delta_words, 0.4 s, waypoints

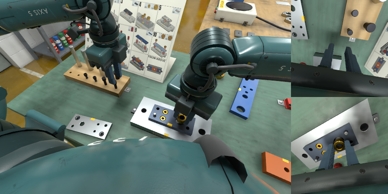R 106 334 189, 0 100 0, 79 0 -61, 25. L -97 293 310, 0 100 1, 44 0 90, 26. Base. Head 24 52. Camera 408, 0 79 61, 100 0 0

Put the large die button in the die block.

R right 2 down 4 away 1 tipaway 0 close 23 B500500500
